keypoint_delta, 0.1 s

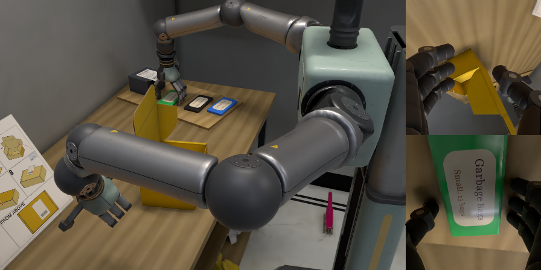R -152 770 1505, 1 100 0, 93 -1 -36, 83, tips 0 -52 145, 23 50 146, 0 50 146, -23 49 146. L -233 626 699, -1 82 58, -77 -38 52, 45, tips 0 32 145, 23 -30 147, 0 -30 147, -23 -30 147. Base. Camera 799, -1 54 84, 100 2 0

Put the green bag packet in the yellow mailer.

R501505500495500501503501498i500500500m500500500r500501500 L499501500500499501500499501t500500500i500501500m500500500r500500500 B500500500
